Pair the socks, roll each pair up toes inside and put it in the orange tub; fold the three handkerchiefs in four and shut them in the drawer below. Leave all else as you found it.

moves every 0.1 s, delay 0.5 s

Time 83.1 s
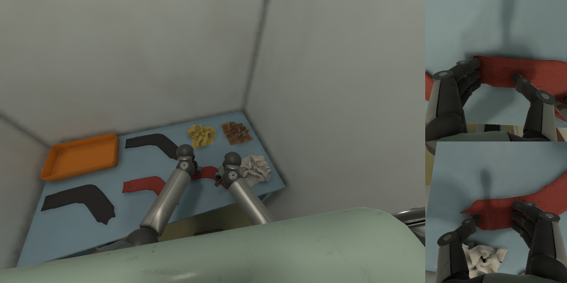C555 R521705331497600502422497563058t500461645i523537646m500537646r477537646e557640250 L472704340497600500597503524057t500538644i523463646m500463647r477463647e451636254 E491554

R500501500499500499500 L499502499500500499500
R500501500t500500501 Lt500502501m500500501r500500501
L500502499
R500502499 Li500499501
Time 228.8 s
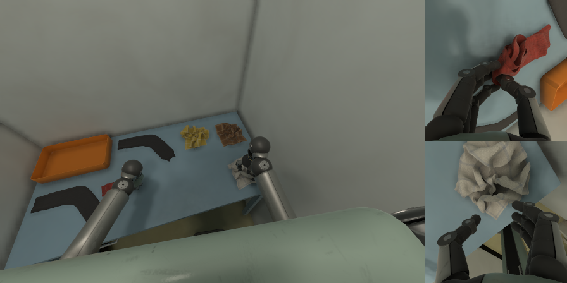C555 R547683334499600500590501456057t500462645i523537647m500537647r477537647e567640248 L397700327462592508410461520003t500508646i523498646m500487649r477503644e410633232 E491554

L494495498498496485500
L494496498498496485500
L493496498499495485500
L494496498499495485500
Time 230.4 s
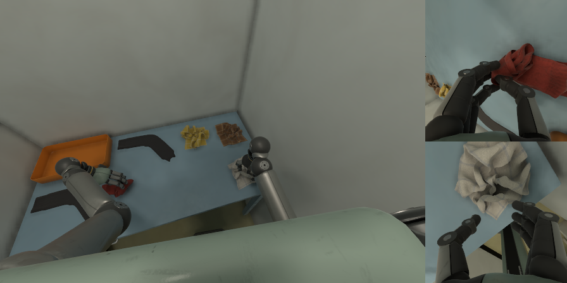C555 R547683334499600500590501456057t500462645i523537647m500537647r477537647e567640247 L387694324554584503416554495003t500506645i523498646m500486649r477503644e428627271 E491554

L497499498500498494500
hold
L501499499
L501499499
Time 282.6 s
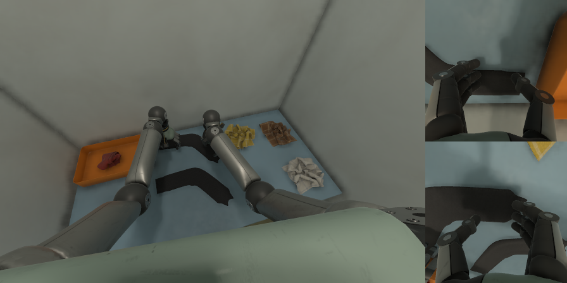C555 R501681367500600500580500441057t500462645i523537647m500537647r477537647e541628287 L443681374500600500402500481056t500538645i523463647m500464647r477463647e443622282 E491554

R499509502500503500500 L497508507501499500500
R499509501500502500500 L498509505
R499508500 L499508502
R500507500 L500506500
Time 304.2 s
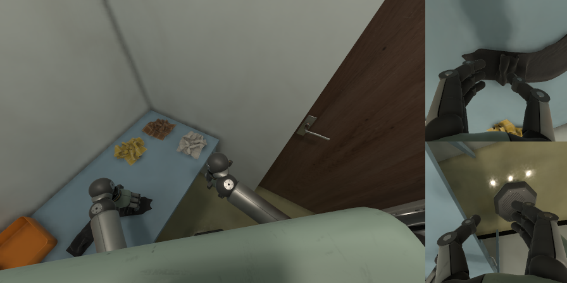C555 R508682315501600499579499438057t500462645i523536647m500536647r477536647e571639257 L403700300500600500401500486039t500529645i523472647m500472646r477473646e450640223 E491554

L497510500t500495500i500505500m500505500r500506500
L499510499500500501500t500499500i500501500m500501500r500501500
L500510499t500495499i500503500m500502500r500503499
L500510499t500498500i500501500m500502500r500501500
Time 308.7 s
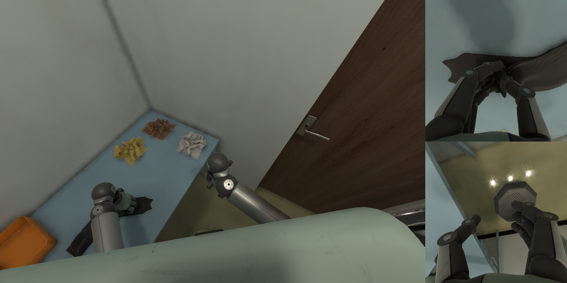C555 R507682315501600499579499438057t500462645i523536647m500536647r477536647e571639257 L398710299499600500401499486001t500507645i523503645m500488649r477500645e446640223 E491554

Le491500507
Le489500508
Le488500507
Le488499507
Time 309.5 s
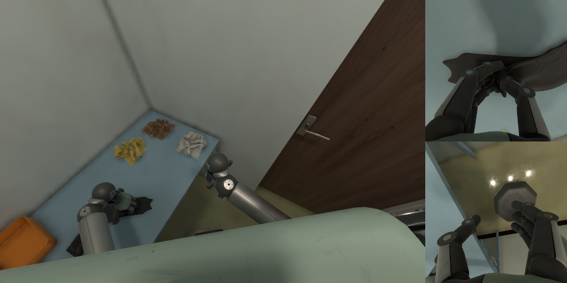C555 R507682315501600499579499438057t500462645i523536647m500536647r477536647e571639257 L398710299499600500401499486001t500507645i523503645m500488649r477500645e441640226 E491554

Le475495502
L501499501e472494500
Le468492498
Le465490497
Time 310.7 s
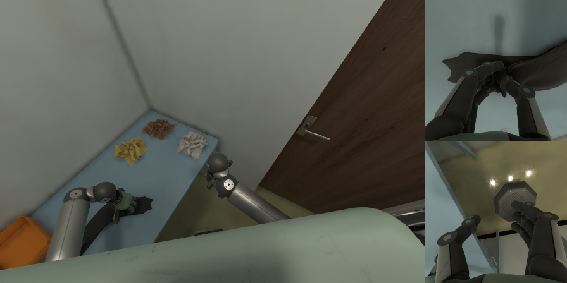C555 R508682315501600499579499438057t500462645i523536647m500536647r477536647e571639257 L398711299499600499401499486001t500506645i523503645m500488649r477500645e408632226 E491554

L501491499501500492500e487490501
L501489500501500490500e485488501
L500490500502500488500e484486501
L500491499502500485500e488488500
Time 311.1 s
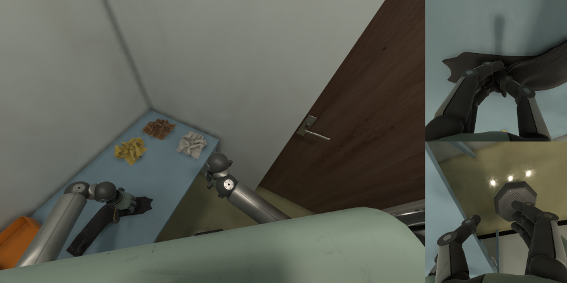C555 R508682315501600499579499438057t500462645i523536647m500536647r477536647e571639257 L398710299500600500401499486001t500506645i523503645m500488649r477500645e393624227 E491554

L500492499502500484500e490490501
L500492500502500484500e489489504
L500493500503500484500e492491505
L500495499503500484500
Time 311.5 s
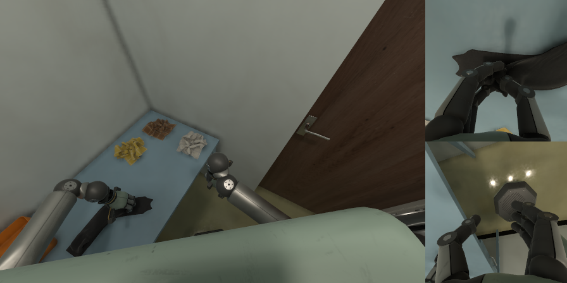C555 R508681315501600499579499438057t500462645i523536647m500536647r477536647e572639257 L399706299512599501402512486001t500506645i523504644m500488649r477500645e386618227 E491554

L501496499502500486500
L501496499502500487500m500513495
L500498499502500490500
L501499499501500493500
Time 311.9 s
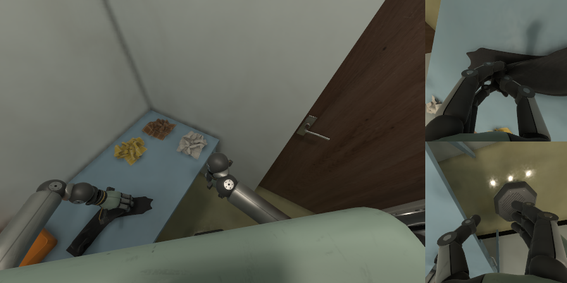C555 R508682315501600499579499438057t500462645i523536647m500536647r477536647e572639257 L399703300535593504407536487001t500506645i523504644m500487649r477500645e381613228 E491554

L502499499500500496500
hold
L501499499
hold
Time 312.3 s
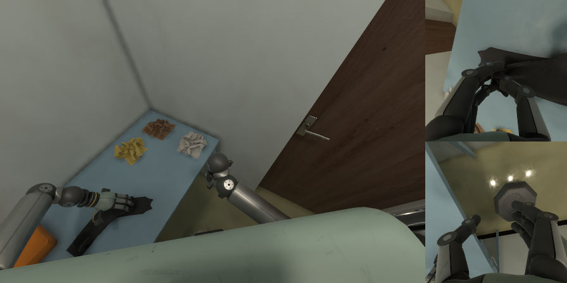C555 R508682315501600499579499438057t500462645i523536647m500536647r477536647e572639257 L399702299553585507416553488000t500505645i523504644m500487649r477500645e380612231 E491554

hold
L500500499500500499500
L498502498
L495504498501500497500e497496510
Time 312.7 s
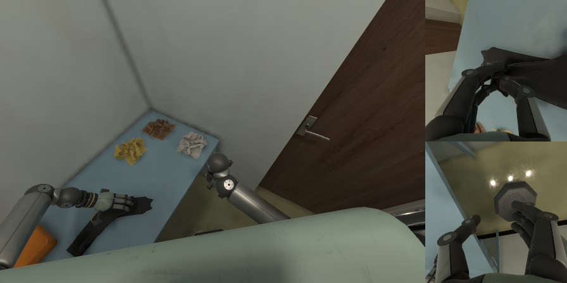C555 R508682315501600499579499438057t500462645i523536647m500536647r477536647e572639257 L399702299558581508420559489000t500505645i523504644m500487649r477500645e381612233 E491554

L492506498501500496500e496495515
L490506498501500496500e497494518
L489506498501500497500e497494520
L488506497501500498500e497494522
L489507497500500498500e500494526
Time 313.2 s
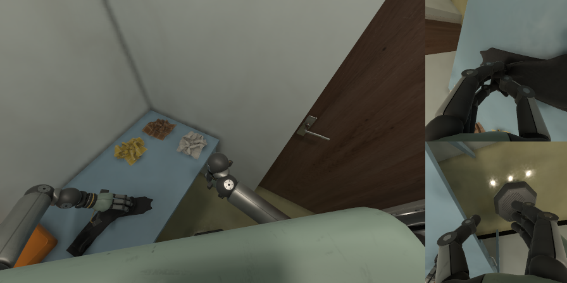C555 R508682315501600499579499438057t500462645i523536647m500536647r477536647e572639257 L398703299560580508421560489000t500505645i523504644m500487649r477500645e381612234 E491554

L491506498500500498500e503495529
L492506498e505496527
L494504498e506497523
L496503499e506497518
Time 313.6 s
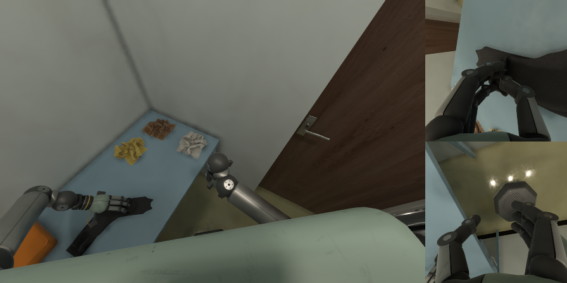C555 R508682315501600499579499438057t500462645i523536647m500536647r477536647e572639257 L393706298564576509425565490000t500505645i523504644m500487649r477500645e379609241 E491554

L499501499e503498511
Le502499505
hold
hold
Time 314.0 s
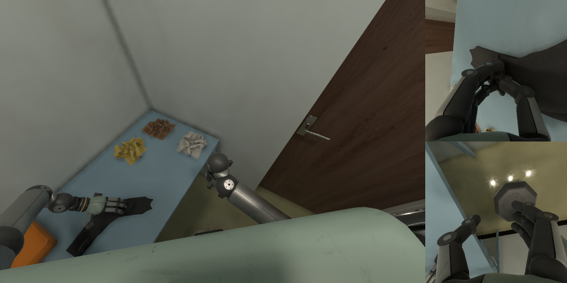C555 R508682314501600499579499438057t500462645i523536647m500536647r477536647e572639257 L388709298566574509426567490000t500505645i523504644m500487649r477500645e380607252 E491554

hold
hold
hold
L503498498
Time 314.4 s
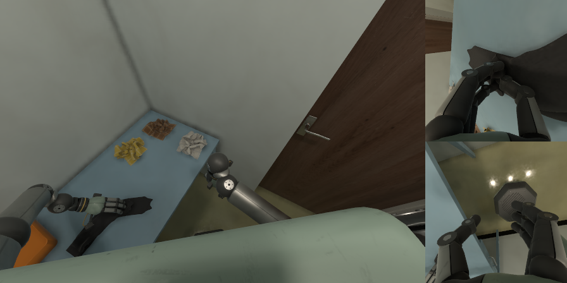C555 R508682314501600499579499438057t500462645i523536647m500536647r477536647e572639257 L387710298566574509426567490000t500505645i523504644m500487649r477500645e381607256 E491554

hold
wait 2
L504499500501500499500
L508499500501500497500e505500511
L512499500500500495500e508500517
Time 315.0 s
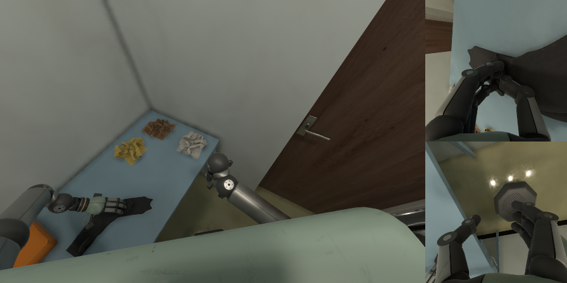C555 R508682314501600499579499438057t500462645i523536647m500536647r477536647e572639257 L388710297566574509426567490000t500505645i523504644m500487649r477500645e381607256 E491554

L513499501500500495500e510501518
L514498502501499496500e506503508
L516498501501499496500e499502494
L517499500500500498500e492502480
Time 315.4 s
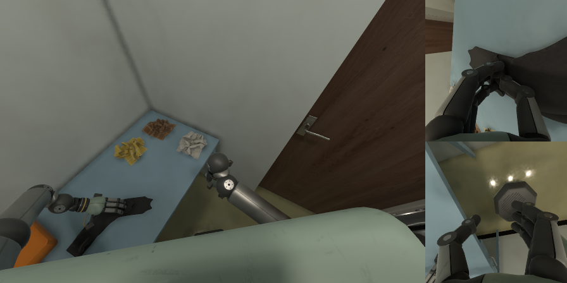C555 R508682314501600499579499438057t500462645i523536647m500536647r477536647e572639257 L389710298567573510427568490000t500505645i523504644m500487649r477500645e381607256 E491554

L515499500500501501500e490501472
L512498501500500502500
L512498501500500502500
L510499501
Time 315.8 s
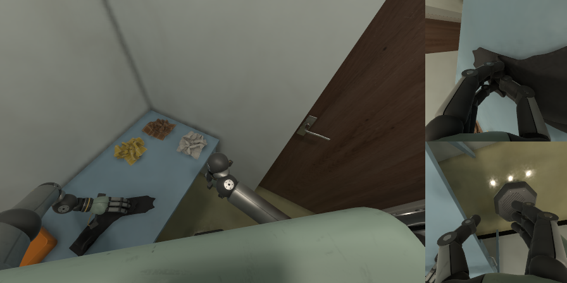C555 R508682314501600499579499438057t500462645i523536647m500536647r477536647e572639257 L393710298572569510432572490000t500505645i523505644m500487649r477500645e384607261 E491554

L507499500e497497492
L504499500e497496495
Le500499499
hold
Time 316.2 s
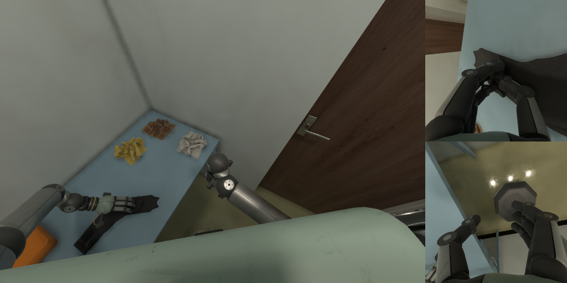C555 R508682315501600499579499438057t500462645i523536647m500536647r477536647e572639257 L400710300572569510432573490000t500505645i523505644m500487649r477500645e381608252 E491554

hold
hold
hold
hold
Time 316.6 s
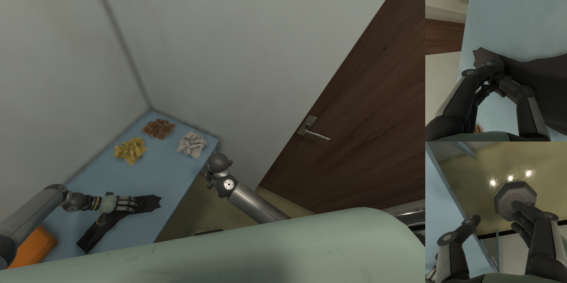C555 R508681314501600499579499438057t500462645i523536647m500536647r477536647e572639257 L402710300571569510431572490000t500505645i523505644m500487649r477500645e379607247 E491554

hold
hold
L501499499
hold
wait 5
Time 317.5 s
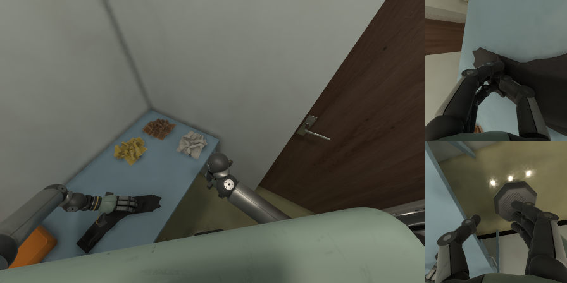C555 R508681314501600499579499438057t500462645i523536647m500536647r477536647e572639257 L402710300571569510431572490000t500505645i523505644m500487649r477500645e379607247 E491554

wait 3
L502496499501500499500
L503494499501500497500
L505494499501500495500
L507494500501500495500e502497509
L510496501500500496500e501496504
L512498500500500498500e500499500
L514498501500500498500e501500497
L514498501
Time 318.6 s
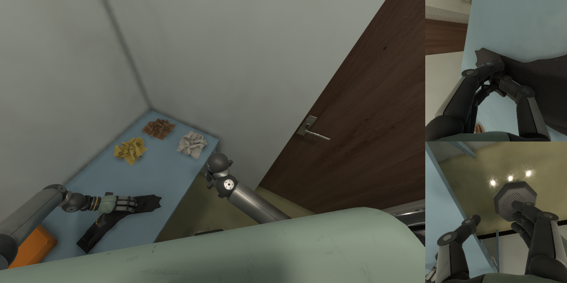C555 R508681315501600499579499438057t500462645i523536647m500536647r477536647e572639257 L402708300574567511434574491000t500505645i523505644m500487649r477500645e379607248 E491554

L513501500
L511502500
L508502500
L506501500501500500500
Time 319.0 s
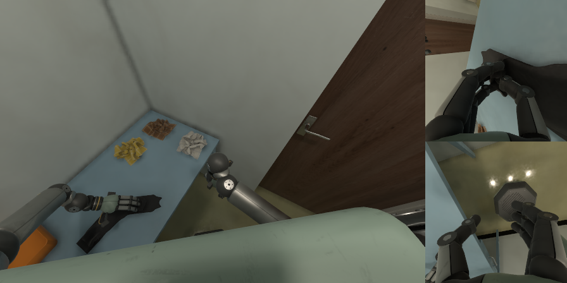C555 R508682314501600499579499438057t500462645i523536647m500536647r477536647e572639257 L406708300577563511437578491000t500505645i523505644m500487649r477500645e379607249 E491554

hold
hold
hold
L501499499499500506500
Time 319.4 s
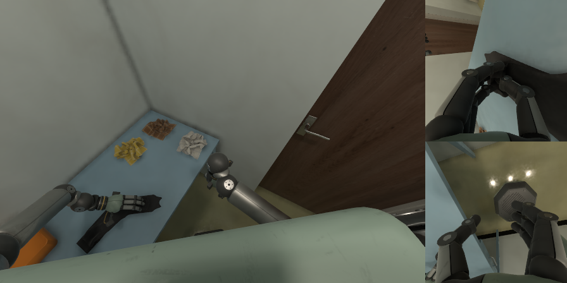C555 R508682314501600499579499438057t500462645i523536647m500536647r477536647e572639257 L411709301578562511438578491000t500505645i523505644m500487649r477500645e379608248 E491554

L501499499498500512500
L500499499498500513500
L500499499499499512500
L500500500499499511500
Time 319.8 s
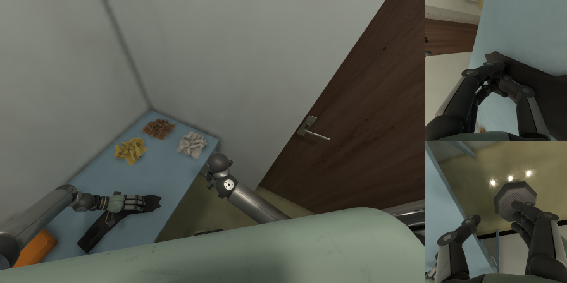C555 R508682314501600499579499438057t500462645i523536647m500536647r477536647e572639257 L412709301578562511438578492000t500505645i523505644m500487649r477500645e380609247 E491554

L501500500499500510500
L502500500498501511500t500493496i500497501m500511496r500498500
L503500499498500513500t500501499i500490502m500507497r500494501
L504499499498500514500t500506500i500487503m500504498r500491502
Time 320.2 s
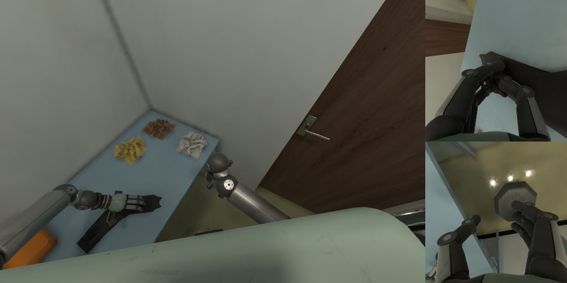C555 R508682315501600499579499438057t500462645i523536647m500536647r477536647e572639257 L412709301567574509427568490000t500505645i523505644m500487649r477500645e376607241 E491554

L504499499498500514500t500502500i500492502m500508498r500496502
L505499501499500513500t500504500i500493501m500504498r500495501
L505499500499500512500t500507500i500493501m500500498r500494501
L505499500498500511500t500509499i500493500m500498497r500493500
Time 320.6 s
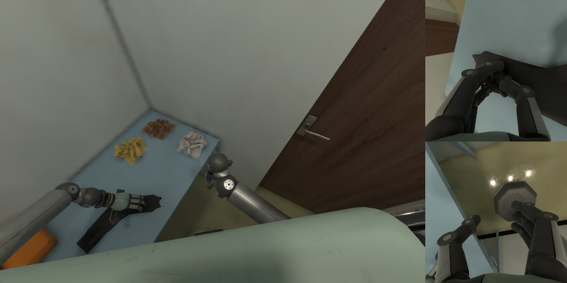C555 R508682315501600499579499438057t500462645i523536647m500536647r477536647e572639257 L412710301556583508418556488000t500505645i523504644m500487649r477500645e374605237 E491554

L506500500498500511500t500504500i500499500m500501498r500499500
L508500500498500513500t500503500i500498500m500498500r500498500
L509500500498500515500i500497500m500496501r500497500
L511500501498500514500t500505500i500493500m500492501r500493500
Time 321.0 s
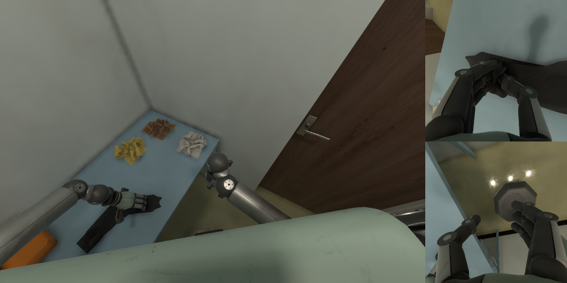C555 R508682315501600499579499438057t500462645i523536647m500536647r477536647e572639257 L413710301536593505408536487002t500510645i523493646m500490648r477492647e374604236 E491554

L511500501498500512500t500501500i500497500m500497501r500497500
L510500500499500509500t500504500i500496500m500495500r500496500
L509500500500500506500t500501500m500498500r500498500
L508496500t500505500i500495500m500494500r500495500
